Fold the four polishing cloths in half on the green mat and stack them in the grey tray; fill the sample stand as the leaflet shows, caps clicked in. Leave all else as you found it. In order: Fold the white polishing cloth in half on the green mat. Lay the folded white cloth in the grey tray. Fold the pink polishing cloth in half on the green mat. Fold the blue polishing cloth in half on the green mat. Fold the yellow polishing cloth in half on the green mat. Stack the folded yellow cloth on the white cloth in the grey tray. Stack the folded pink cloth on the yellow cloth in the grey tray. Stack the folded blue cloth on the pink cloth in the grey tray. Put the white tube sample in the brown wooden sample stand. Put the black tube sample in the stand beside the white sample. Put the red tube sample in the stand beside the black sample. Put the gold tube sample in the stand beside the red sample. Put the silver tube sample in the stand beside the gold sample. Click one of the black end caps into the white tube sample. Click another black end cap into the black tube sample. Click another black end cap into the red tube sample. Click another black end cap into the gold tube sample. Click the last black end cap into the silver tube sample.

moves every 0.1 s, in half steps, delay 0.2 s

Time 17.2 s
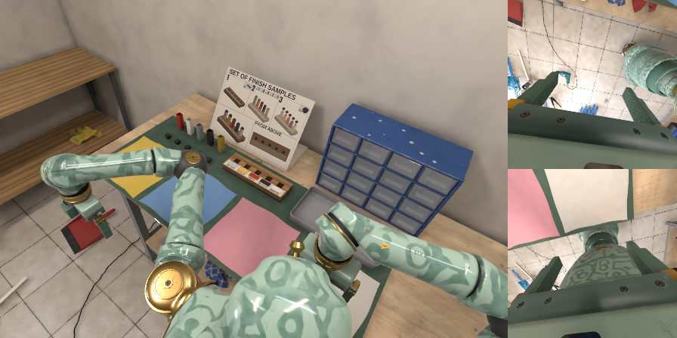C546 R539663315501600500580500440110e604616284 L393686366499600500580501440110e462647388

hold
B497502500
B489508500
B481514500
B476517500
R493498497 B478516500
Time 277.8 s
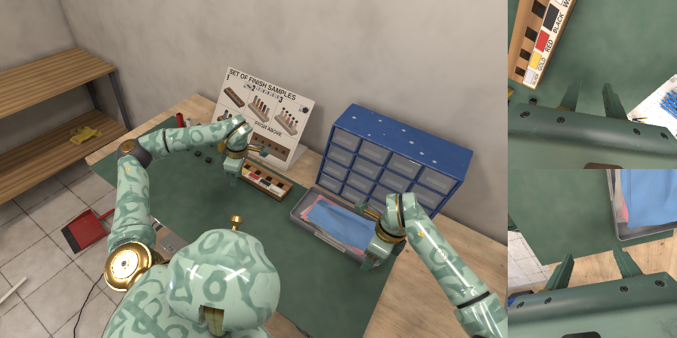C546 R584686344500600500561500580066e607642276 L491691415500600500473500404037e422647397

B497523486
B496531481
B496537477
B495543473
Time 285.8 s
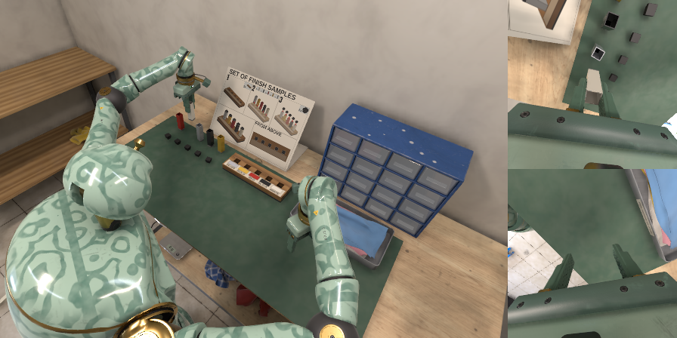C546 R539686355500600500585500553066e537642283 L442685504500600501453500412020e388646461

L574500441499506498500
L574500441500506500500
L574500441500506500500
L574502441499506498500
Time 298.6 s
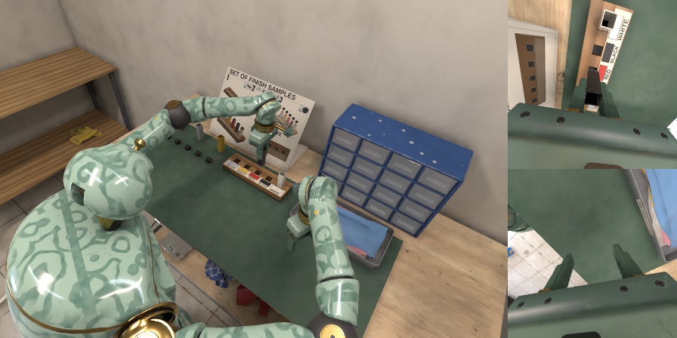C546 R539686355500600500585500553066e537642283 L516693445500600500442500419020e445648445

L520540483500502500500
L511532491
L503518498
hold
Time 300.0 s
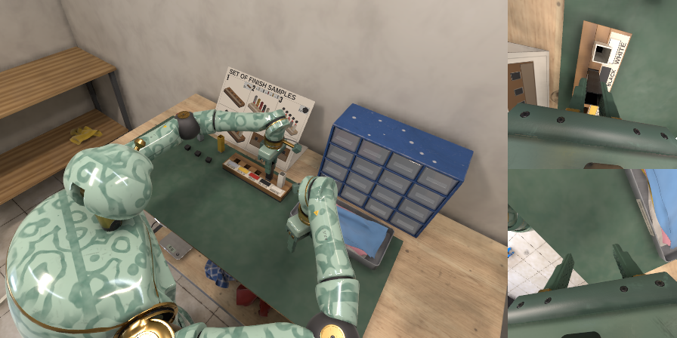C546 R539686355500600500585500553066e537642283 L521703441500600500441500419020e450654441

L499508498
L498510501
L498510501
L500510500
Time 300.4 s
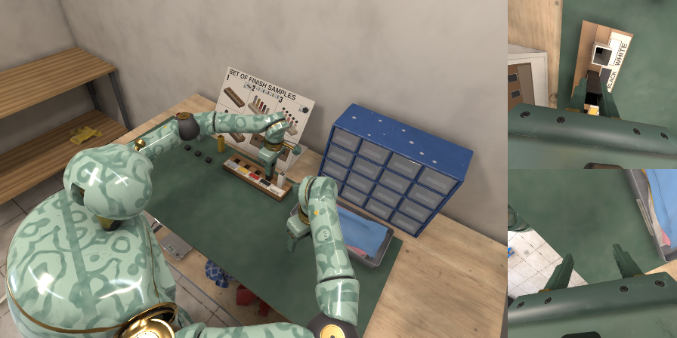C546 R539686355500600500585500553066e537642283 L521705441500600500441500419020e450656441

L499508498
L499508498
L497508499
L499510498
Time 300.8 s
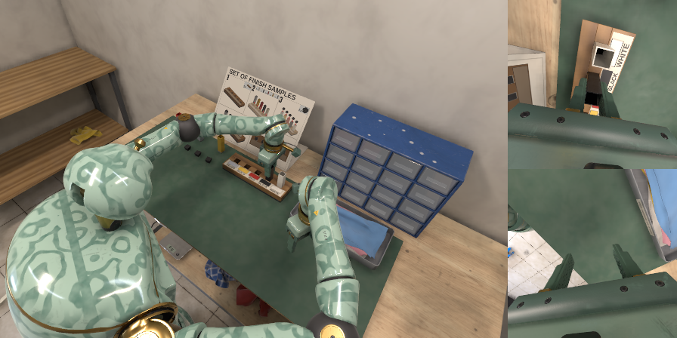C546 R539686355500600500585500553066e537642283 L521707441500600500441500419020e450657442

L500510500
L500498500
hold
hold
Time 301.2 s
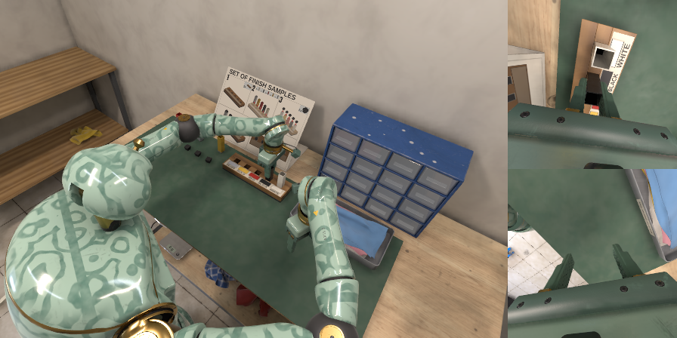C546 R539686354500600500585500553066e537642283 L521708441500600500441500419020e450657441

hold
hold
hold
L497500499500500500513
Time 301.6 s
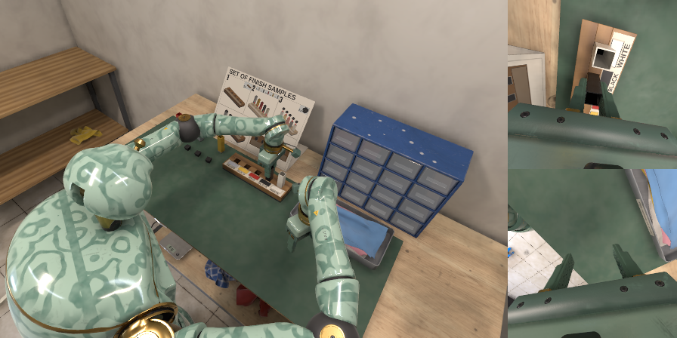C546 R539686355500600500585500553066e537642283 L521708441500600500441500419020e450657441

hold
hold
L500498500
L500496500
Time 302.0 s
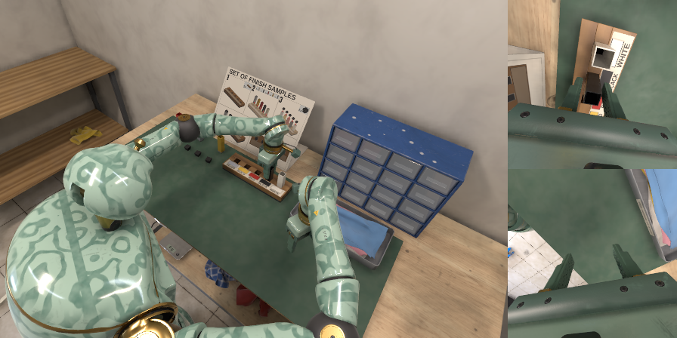C546 R539686355500600500585500553066e537642283 L521708441500600500441500419033e449657442

L499484498
L497466499500500500503
L497444502
L490434506
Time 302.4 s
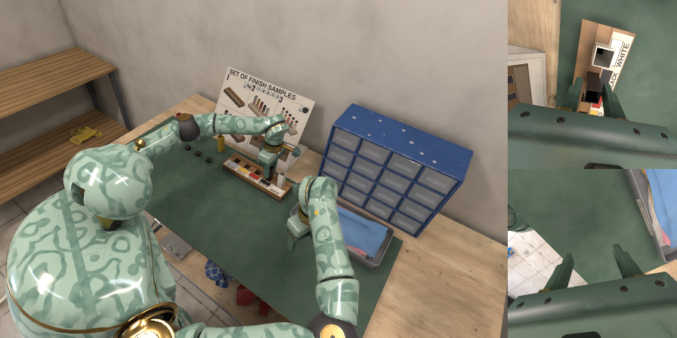C546 R539686355500600500585500553066e537642283 L521705441500600500441500419036e449655441

L473440521
L455456537
L442476547
L437492550
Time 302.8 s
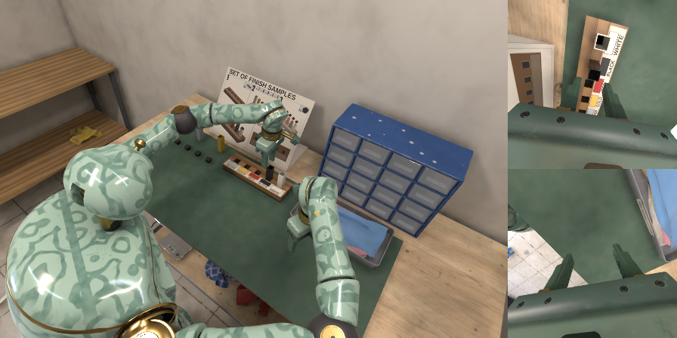C546 R539686354500600500585500553066e537642283 L516693445500600500441500419036e445648444

L431498552
L427498554
L425498558
L423498561500498500500
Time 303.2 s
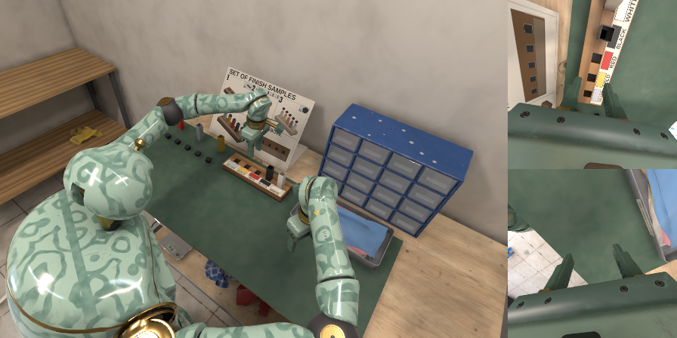C546 R539686355500600500585500553066e537642283 L502692456500600500441500419036e431648453

L420498561
L420498561
L420498561
L422498560
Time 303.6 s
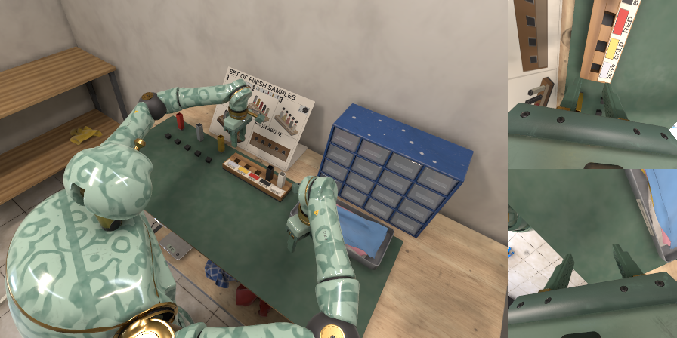C546 R539686355500600500585500553066e537642283 L486692469500600500442500419036e416649459

L422500560
L426500559
L426500559
L428500558
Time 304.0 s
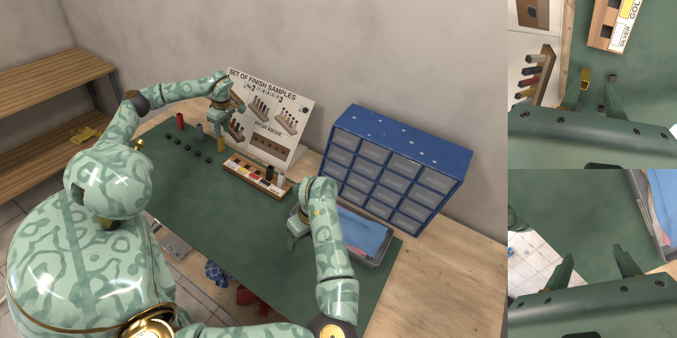C546 R539686355500600500585500553066e537642283 L469692483500600499441500419036e402649461

L427500557
L427500557
L427502557
L428504558503500501500
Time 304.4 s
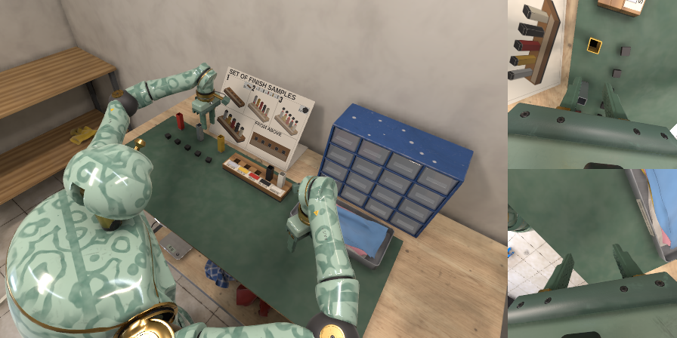C546 R539686355500600500585500553066e537642283 L455693493500600499441500419036e392650462

L428504558
L427504557
L427504557
L428506556
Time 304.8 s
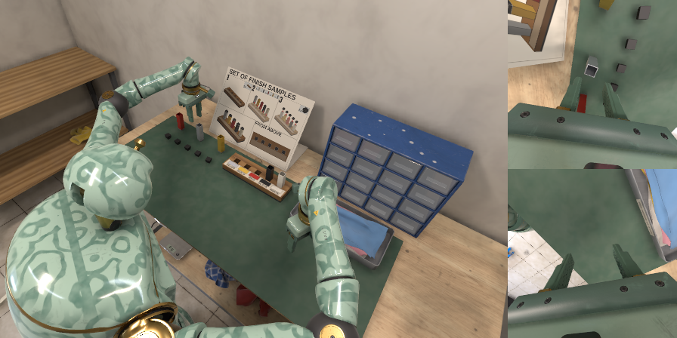C546 R539686355500600500585500553066e537642283 L440694505500600500441500419036e385651461

L433508551
L440510544
L454510533
L471510522
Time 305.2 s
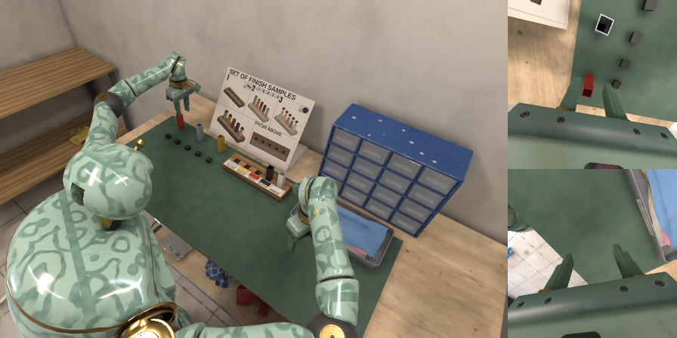C546 R539686355500600500585500553066e537642283 L427695516500600500441500419036e382652461

L486504511
hold
hold
L499500498
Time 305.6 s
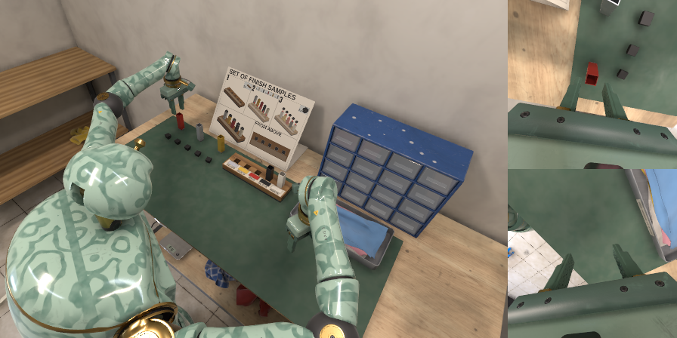C546 R539686355500600500585500553066e537642283 L423697519500600500441500419036e382652461

L502504499
L503510498
L503520498
L502528499499500498500
L502532499
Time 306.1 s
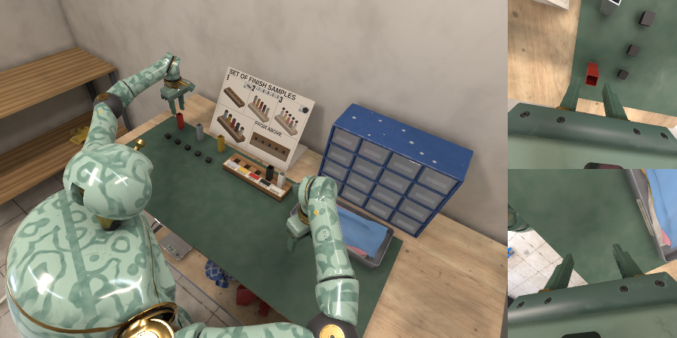C546 R539686355500600500585500553066e537642283 L423698519500600500441500419036e381653461

L502534499500500500497
L502534499
L500530500
L497524499
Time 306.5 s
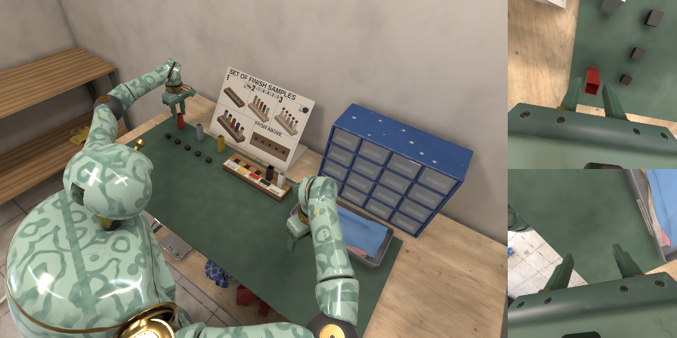C546 R539686355500600500584500553066e537642283 L423705519500600500441500419033e381656461

L499516498
hold
hold
hold
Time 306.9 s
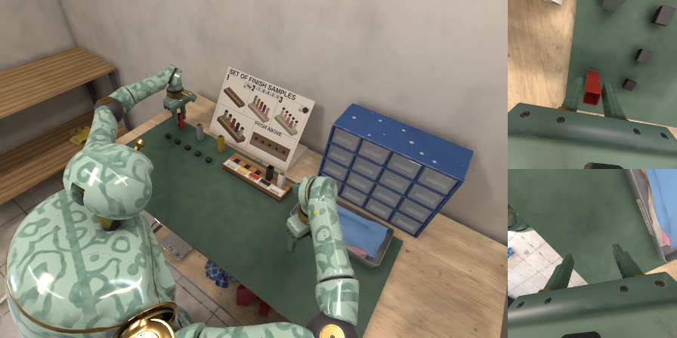C546 R539686355500600500585500553066e537642283 L423710519500600500441500419033e381657461

L497500499500500500481
hold
hold
hold
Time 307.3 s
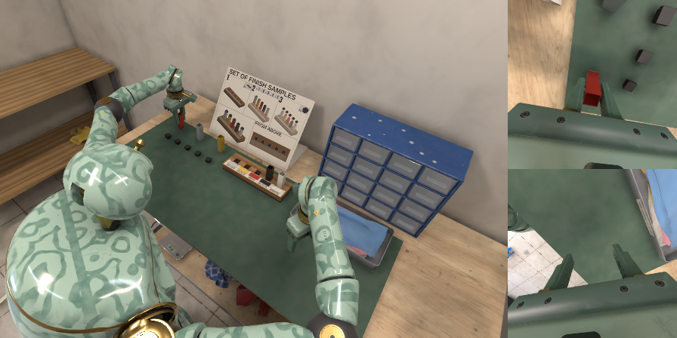C546 R539686355500600500585500553066e537642283 L423710519500600500441500419020e381657461

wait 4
L500486500
L500470500
L500446500
L499426498
L503410493
